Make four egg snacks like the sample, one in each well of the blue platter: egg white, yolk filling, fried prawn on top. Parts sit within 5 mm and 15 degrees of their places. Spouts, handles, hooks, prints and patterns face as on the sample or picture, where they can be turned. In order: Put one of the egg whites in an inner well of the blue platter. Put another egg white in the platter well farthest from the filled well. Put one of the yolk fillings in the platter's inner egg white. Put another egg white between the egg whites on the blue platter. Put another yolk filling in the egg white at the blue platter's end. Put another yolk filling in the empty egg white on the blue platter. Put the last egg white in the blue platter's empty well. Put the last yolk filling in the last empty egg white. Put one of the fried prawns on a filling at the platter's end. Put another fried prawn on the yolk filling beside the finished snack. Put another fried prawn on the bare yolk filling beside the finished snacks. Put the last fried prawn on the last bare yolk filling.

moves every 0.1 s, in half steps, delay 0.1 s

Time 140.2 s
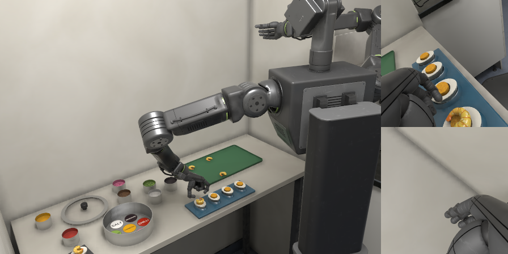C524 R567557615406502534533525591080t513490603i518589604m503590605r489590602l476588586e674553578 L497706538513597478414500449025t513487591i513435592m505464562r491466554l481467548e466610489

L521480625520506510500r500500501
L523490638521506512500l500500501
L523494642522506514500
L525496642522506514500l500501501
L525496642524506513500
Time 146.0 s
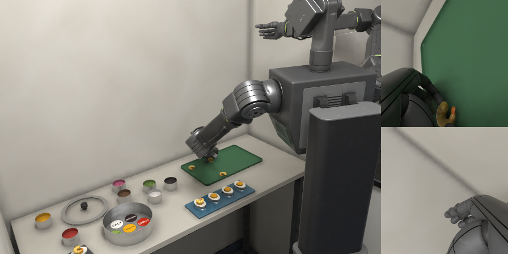C524 R567557615406502534533525591080t513490603i518589604m503590605r489590602l476588586e674553578 L512720631473594521438500422016t514481591i514443591m505463558r492465551l482466546e501648537

L502498499500450500500
L500498500500450500500
L500498500501450502500
L500498500501450502500
L500498500501450502500
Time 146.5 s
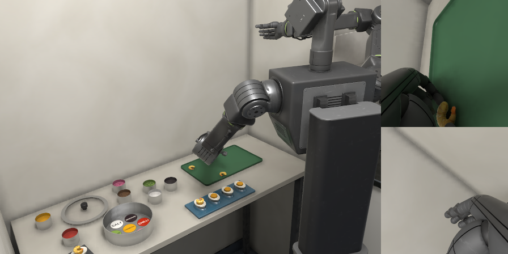C524 R567557615406502534533525591080t513490603i518589604m503590605r489590602l476588586e674553578 L512720631468594511468500405016t514481591i514443591m505463558r492465551l482466546e508653535

L499498498501450502500
L501498497501450502500
L501498497501450502500
L501498497500450500500
L500498500500450500500
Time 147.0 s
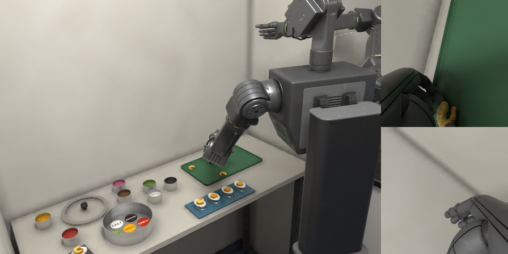C524 R567557615406502534533525591080t513490603i518589604m503590605r489590602l476588586e674553578 L512720631466594500502500400016t514481591i514443591m505463558r492465551l482466546e517657536

L502498499500450500500
L502498499501450502500
L502500499501450502500
L501498497501450502500
L499498498500450500500
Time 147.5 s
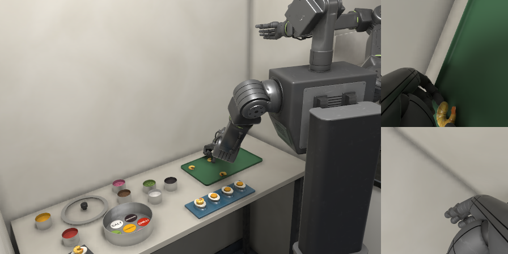C524 R567557615406502534533525591080t513490603i518589604m503590605r489590602l476588586e674553578 L512720630468594488536500407016t514481591i514443591m505463558r492465551l482466546e526656541

L499500498500450500500
L499500498500452500500
L502500499500452500500
L502500499500456500500
L501498497498462501500
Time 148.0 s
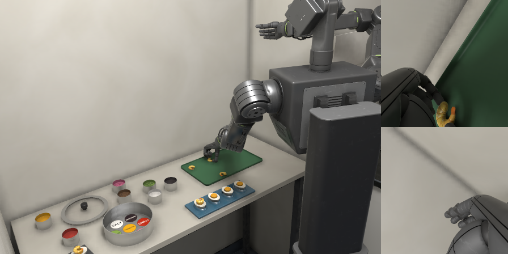C524 R568557615406502534533525591080t513490603i518589604m503590605r489590602l476588586e674553578 L512720630474594479565500424016t513481591i514443591m505463558r492465551l482466546e533650551

L500496496498474501500
L499496494500484500500
L497496495i500501500
L497494495t499500500i500501500
L497492495t500501500i500499500e488500499
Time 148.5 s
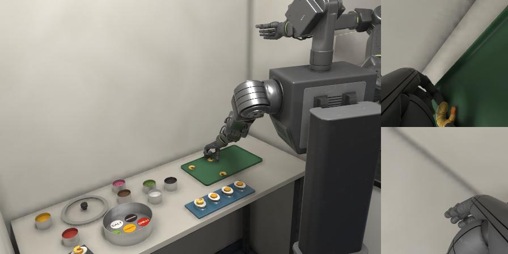C524 R568557615406502534533525591080t513490603i518589604m503590605r489590602l476588586e674553578 L512720631479594474578500437016t513481591i514443591m505463558r492465551l482466546e538641560

L499488494t500502500i500498500e484508494
L500484496t500503500i500497500e480512490
L502478495t499504500i499496500
L500472496t500504500i499494500m500500503r500500502l500500501
L499468494m500500504r500501503l500501502
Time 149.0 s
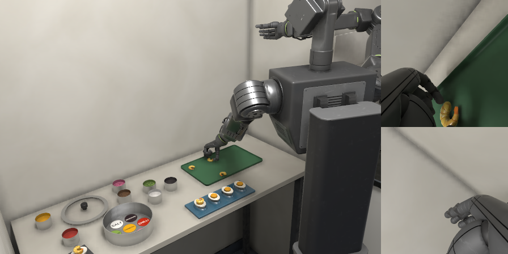C524 R567557615406502534533525591080t513490603i518589604m503590605r489590602l476588586e674553578 L512718630478594474578501438021t513484591i514439591m505463558r492465551l482466546e535643558

L499472494
Lm500500502r500500502l501501502
Lr500500502
Ll500500501
Lm500500501l500500501
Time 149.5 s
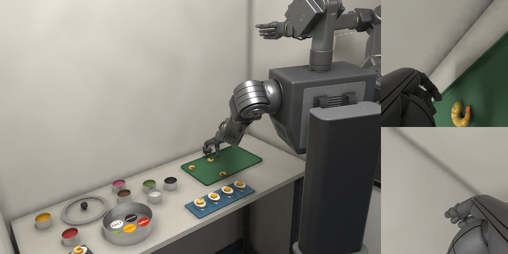C524 R567557615406502534533525591080t513490603i518589604m503590605r489590602l476588586e674553578 L512714630479594474578500438025t513487591i513435591m505463562r492466555l482468549e531646555

hold
L499498498500502500500
L499496498500506500500
L501496497500512500500
L500498496500522500500
L500498496500530500500
L498498496500538500500
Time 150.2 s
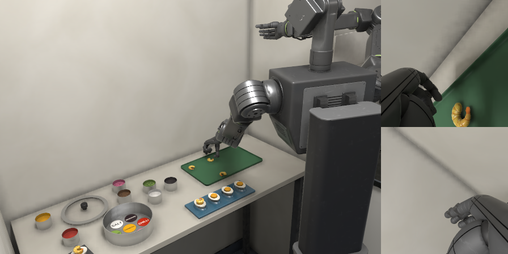C524 R567557615406502534533525591080t513490603i518589604m503590605r489590602l476588586e674553578 L512714630477594475575500433025t513487591i513435591m505463563r492466556l482468550e530648553

L500498496500544500500
L498498496500548500500
L501498497500550500500
L501498497500552500500
L501498497500552500500
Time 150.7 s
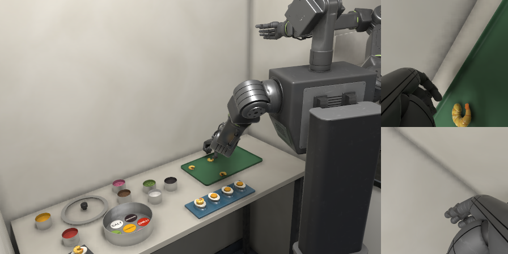C524 R567557615406502533533525591080t513490603i518589604m503590605r489590602l476588586e674553578 L512714630471594482552500415025t513487591i513435591m505463563r492466556l482468550e523653545

L500498496500552500500
L498500496500550500500
L498498496500550500500
L499498498500550500500
L501498497499552498500
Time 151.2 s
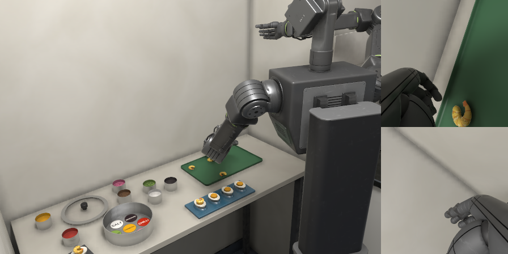C524 R567557615406502534533525591080t513490603i518589604m503590605r489590602l476588586e674553578 L512714631466594493519500402025t513487591i513435591m505463563r492466556l482468550e515655538

L501498497501552497500
L501498497501550497500
L499498498502550499500
L499498498500550500500
L498498496500550500500e455468504
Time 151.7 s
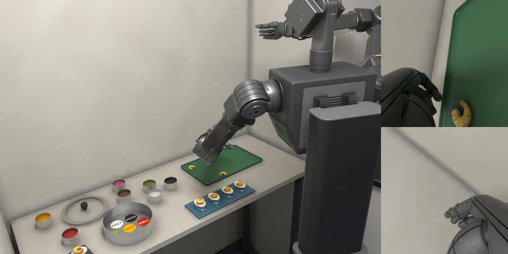C524 R567557615406502534533525591080t513490603i518589604m503590605r489590602l476588586e674553578 L512714631466594505484500401025t513487591i513435591m505463563r492466556l482468550e506653535

L500498496500550500500
L499496498500550500500
L499498498499552498500
L499498498499552498500
L499498498502550499500
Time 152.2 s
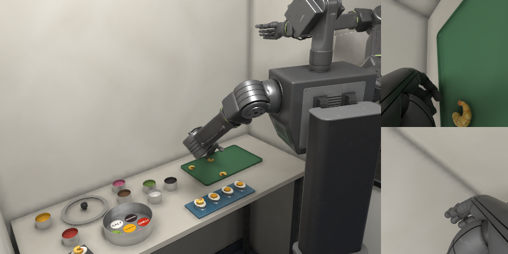C524 R567557615406502534533525591080t513490603i518589604m503590605r489590602l476588586e674553578 L512714631470594516450499413025t513487591i513435591m505463563r492466556l482468550e498646536

L499496498500550500500
L501496497500550500500
L500496496500550500500
L503498496500548500500
L504496498502544499500
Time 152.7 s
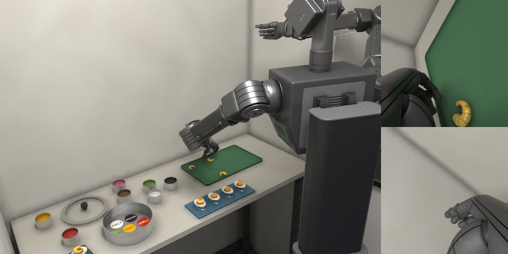C524 R567557615406502534533525591080t513490603i518589604m503590605r489590602l476588586e674553578 L512714631477594525424499435025t513487591i513435591m505463563r492466556l482468550e495641539

L504496498501538497500
L504496498501532497500
L501498497500524500500
L503498496500518500500
hold
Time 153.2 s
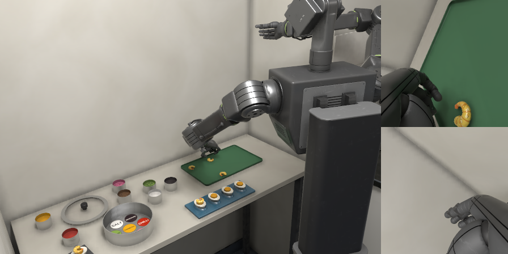C524 R567557615406502534533525591080t513490603i518589604m503590605r489590602l476588586e674553578 L512713631486594531410500457025t513487591i513435591m505463563r492466556l482468550e498641543

hold
L501498497
hold
hold
L504512498
L504526498
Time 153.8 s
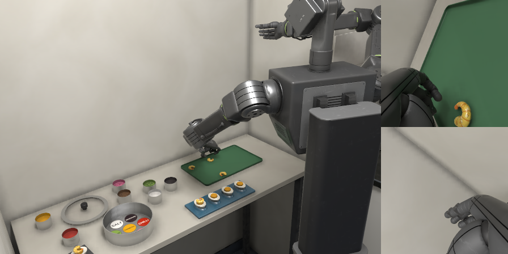C524 R567557615406502534533525591080t513490603i518589604m503590605r489590602l476588586e674553578 L512713631487594531408500461025t513487591i513435591m505463563r492466556l482468550e499641544

L504532498501500502500
L501530497t500498500i500503500
L501522497t501492500i501508501
L501514497t501495500i500501500
L503506496t500498499i500501499m500500498r500500498l500499499
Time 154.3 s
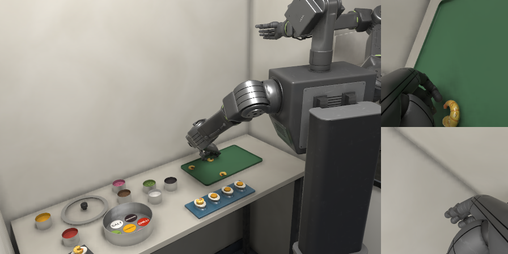C524 R567557615406502534533525591080t513490603i518589604m503590605r489590602l476588586e674553578 L512719632486594531408500461022t513485591i514438591m505463563r492466556l482468550e504643546

Li500504500m500501500r499500500l500499500
Lt500499500i501505500
Lt501497500m500500501r500500501l500500501
Lt500499500i500500499
Lt500499499i500501499m500500498r501500498l501500499
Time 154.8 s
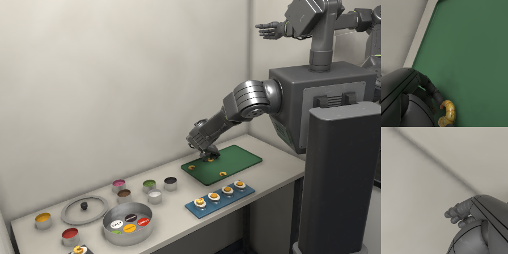C524 R567557615406502534533525591080t513490603i518589604m503590605r489590602l476588586e674553578 L512720632486594532408500461017t514482590i514441592m505464562r491466555l482467550e505643546

L501500497500496500500t500498499i500503499m500500497l501500498
L501498497500490500500r500500497
L501498497500480500500t500498500m500500497l500500498
L501498497500472500500r500500498l500500498
L501498497500464500500r500499498
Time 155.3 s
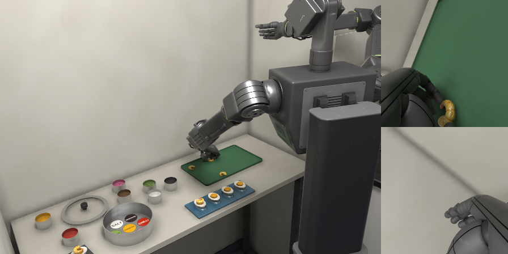C524 R567557615406502534533525591080t513490603i518589604m503590605r489590602l476588586e674553578 L512720632485594531410499457016t514481590i514441591m505463559r492466553l482467548e504643545

L501498497500460500500m500500499
L504498498502462499500
L504498498502468499500
L504498498502478499500e489494496
hold
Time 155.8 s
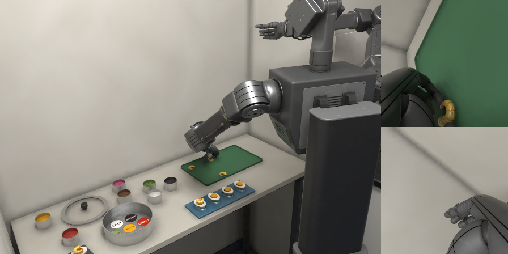C524 R567557615406502534533525591080t513490603i518589604m503590605r489590602l476588586e674553578 L512720631478594526423499436016t513481590i514441591m505464558r492465551l482467547e500644541

L501496497i500501500
L503496496500498500500t499500500i500501500
L501492497t500501500i500499500
L501490497t500502500i500498500
L501484497t500503500i500497500
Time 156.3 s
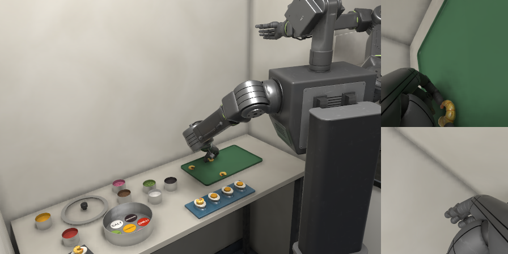C524 R567557615406502534533525591080t513490603i518589604m503590605r489590602l476588586e674553578 L512720631476594525427500432016t513481591i514441592m505464557r492465551l482467547e498643541

L503476496t499505500i499495500m500500501r500500501l500500501
L503472496t500505500i499495500m500500503r500500502
L501470497t500503500m500500504
L502474499r500500502l500500501
L502482499m500500502l500500501
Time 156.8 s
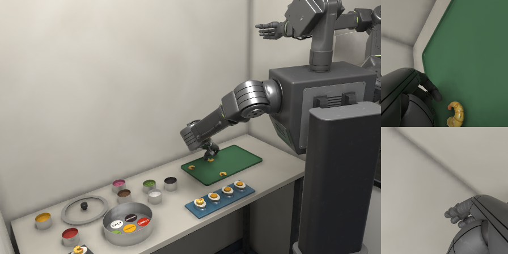C524 R567557615406502534533525591080t513490603i518589604m503590605r489590602l476588586e674553578 L512716631476594525427500432025t513487590i513435592m505464560r492466552l482467547e496641540

Lr500500502l500500501
Ll500500501
Ll500500501
Lr500501501
Ll500500501
L501498497500504500500
L501496497500510500500
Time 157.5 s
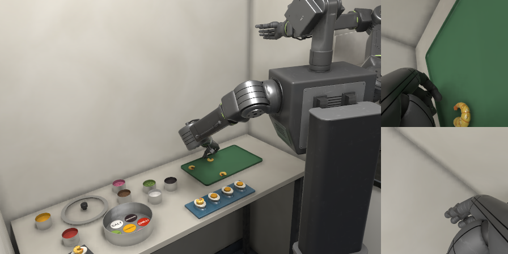C524 R567557615406502534533525591080t513490603i518589604m503590605r489590602l476588586e674553578 L512714631476594525427500432025t513487590i513434592m505464562r492466555l482467549e495640539

L501496497502518499500
L501496497503526501500
L501498497501532502500
L501498497501538502500
L501496497500538500500
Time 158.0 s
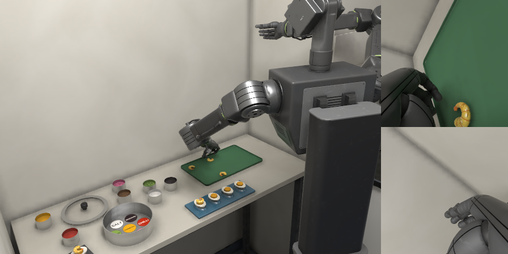C524 R567557615406502534533525591080t513490603i518589604m503590605r489590602l476588586e674553578 L512714631479594528419500441025t513487590i513434592m505464562r492466555l482467550e495641540

L502496499502536499500
L501496497502530499500
L501498497501526502500
L501498497501520502500
L501498497500514500500
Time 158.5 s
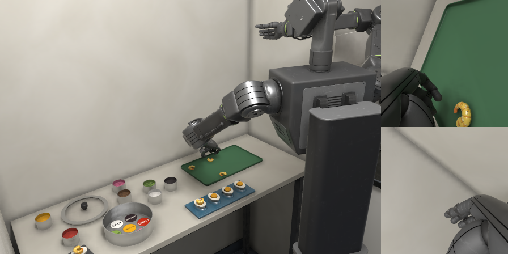C524 R567557615406502534533525591080t513490603i518589604m503590605r489590602l476588586e674553578 L512714632487594533408500462025t513487590i513434592m505464562r492466555l482467550e499641543

L501496497500508500500
hold
hold
L501498497
hold
hold
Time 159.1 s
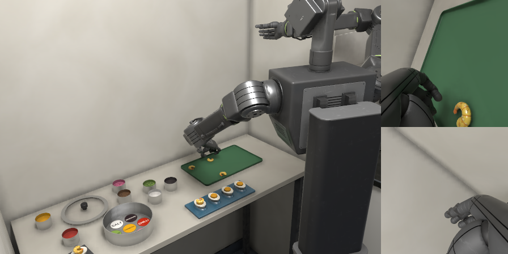C524 R567557615406502534533525591080t513490603i518589604m503590605r489590602l476588586e674553578 L512713632488594533405500468025t513487590i513434592m505464562r492466555l482467550e500640545

hold
Le513510500
Le523520498
L503498496e531528496
Le534528497
Le537528498
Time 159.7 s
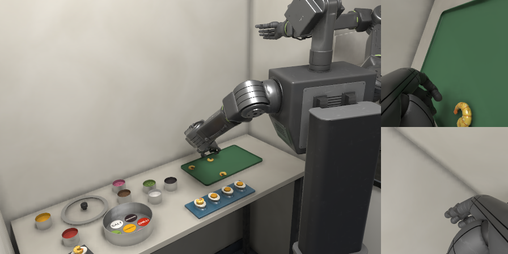C524 R567557615406502534533525591080t513490603i518589604m503590605r489590602l476588586e674553578 L512713632489594534405500468025t513487590i513434592m505464562r492466555l482467550e502643544

Le538526501
hold
hold
hold
hold
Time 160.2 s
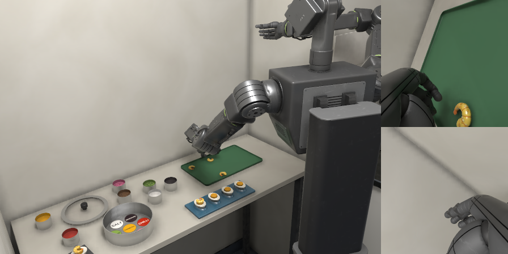C524 R567557615406502534533525591080t513490603i518589604m503590605r489590602l476588586e674553578 L512714632489594533405500468025t513487590i513434592m505464562r492466555l482467550e508648543

L501498497
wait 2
L501512497
L501524497502502499500
L502532499
L502530499t500498500i500503500
L501522497t501496500i501505500
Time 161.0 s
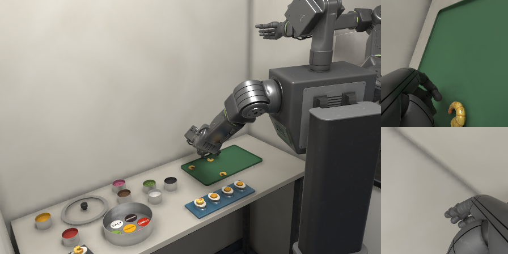C524 R567557615406502534533525591080t513490603i518589604m503590605r489590602l476588586e674553578 L512717632489593534405500469025t513487590i513434592m505464562r492466555l482467550e510647545

L501514497
Li501505500
Lt500498500i500505500
Lt500498500i500505500
Lt499500500i500501500
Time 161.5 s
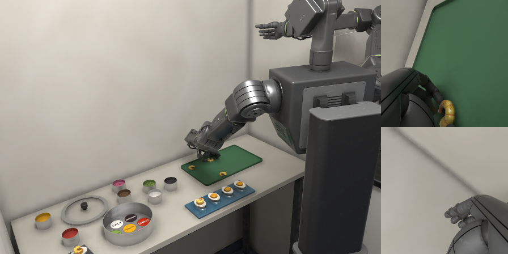C524 R567557615406502534533525591080t513490603i518589604m503590605r489590602l476588586e674553578 L512720632489593534405500469018t514483590i514441592m505464562r492466555l482467550e512646548

Li500502499r500500499
Lt500498499i500503498m500500497r500500497l501500498
L501490497
L501474497t501495499i501505499
L501450493500496500500m500500497r500500498l500500498
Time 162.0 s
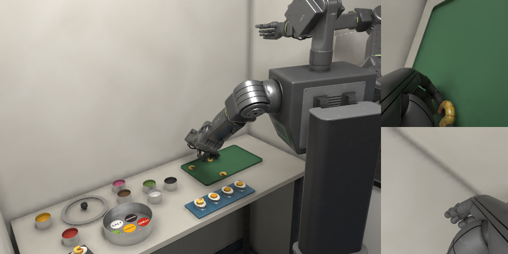C524 R567557615406502534533525591080t513490603i518589604m503590605r489590602l476588586e674553578 L512720632489593534405500469016t513482590i514443591m505464560r492466553l482467548e512646548

L500424487500490500500t500498500i500503500r500500498
L502412463500484500500l500500498
L501414428500480500500r500499499l500499499
L503434392500478500500t500498499i501504499m500499499l500499499
L502460368499476498500t500496498i501506498r499499499l500499499e446528348
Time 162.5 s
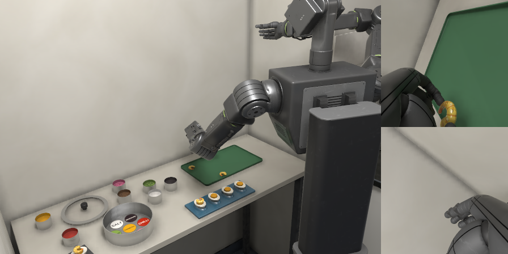C524 R567557615406502533533525591080t513490603i518589604m503590605r489590602l476588586e674553578 L512707628486593533407500462015t514481591i514443592m505464557r492466551l482467546e503651535

L505480355499476498500m500499498r499499499e459520342
L503492352501476497500r500499498l500500499
L502498350500476500500l500500499
L501500351500474500500
L502500350499474498500e488478348
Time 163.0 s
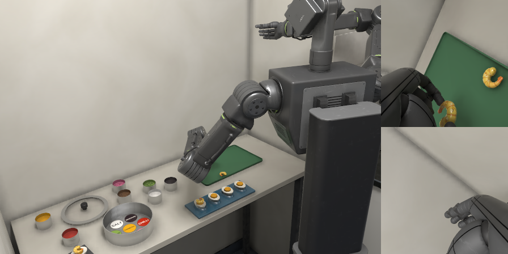C524 R567557615406502533533525591080t513490603i518589604m503590605r489590602l476588586e674553578 L512702601481593531415500447015t514480591i514443592m505462555r492465549l482466545e494654503

L502500350499474498500e500470349
L500500349499476498500e511464350
L501500351500476500500
L499500356498476501500
L499502367498478501500
